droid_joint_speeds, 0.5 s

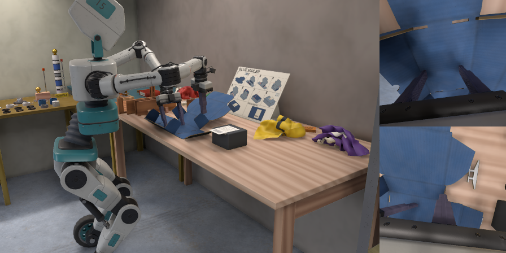R joints 99 30 -92 79 -83 85 -145, 563 -130 98, 12 12 -99, 25 -96 -9, 0. L joints 113 15 -121 104 -73 39 2, 427 -48 18, 9 -38 -92, 97 22 0, 90. Torso joints 240. Base. Camera -41 -1755 536, 30 91 -29, 95 -31 -2

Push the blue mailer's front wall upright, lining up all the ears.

[0.04, 0.40, -0.06, 0.75, -0.16, -0.20, 0.35, 1.00, 0.11, 0.05, 0.06, 0.07, 0.10, 0.14, -0.01, 0.61, 0.001, 0.000, 0.000, -0.002]
